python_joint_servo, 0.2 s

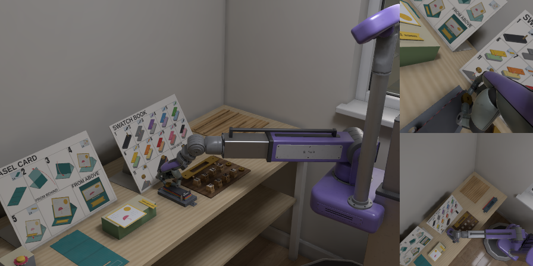R joints -40 93 151 -16 -60 29, 635 452 30, -1 1 -100, 96 26 0, 4, tips 17 31 103, 18 66 104, 7 33 72, -8 30 66, -17 31 58. Torso joints 500. Base. Camera -493 1775 1135, 53 -72 -45, -81 -59 0
arm.servo_j([-0.699, 1.622, 0.151, -0.287, -1.040, 0.506])
arm.gripper.move(0.004)
arm.move_thumb(0.017, 0.031, 0.103)
arm.move_index(0.018, 0.066, 0.104)
arm.move_middle(0.007, 0.033, 0.072)
arm.move_ring(-0.008, 0.030, 0.066)
arm.move_little(-0.017, 0.031, 0.058)
torso.move(0.500)
base.move(0.000, 0.000, 0.000)

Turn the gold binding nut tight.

arm.servo_j([-0.771, 1.619, 0.178, -0.547, -1.261, 1.041])
arm.gripper.move(0.000)
arm.move_thumb(0.018, 0.034, 0.102)
arm.move_index(0.019, 0.062, 0.103)
arm.move_ring(-0.008, 0.030, 0.064)
arm.move_little(-0.016, 0.031, 0.059)
